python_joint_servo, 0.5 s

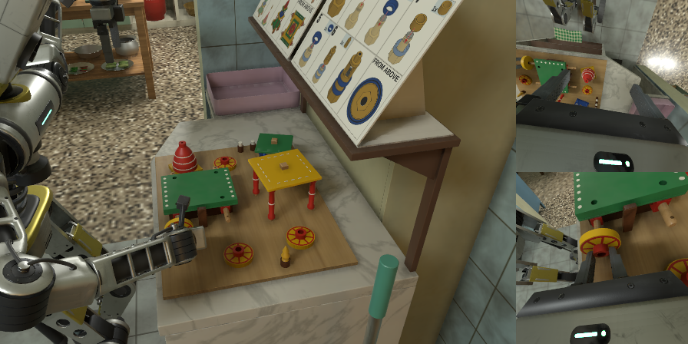R joints 78 63 -102 104 -44 48 -84, 387 -145 56, -8 78 -62, 99 11 0, 26. L joints 7 128 40 120 -33 102 -131, 234 249 385, 0 0 -100, 0 100 0, 110. Torso joints 390. Base. Camera 491 -916 775, 9 81 -58, 99 -12 -1
right.servo_j([1.369, 1.106, -1.785, 1.823, -0.776, 0.844, -1.467])
right.gripper.move(0.026)
left.servo_j([0.121, 2.230, 0.693, 2.091, -0.570, 1.786, -2.294])
left.gripper.move(0.110)
torso.move(0.390)
base.move(0.000, 0.000, 0.000)

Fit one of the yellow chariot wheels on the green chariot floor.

right.servo_j([1.367, 1.086, -1.788, 1.836, -0.791, 0.817, -1.441])
right.gripper.move(0.015)
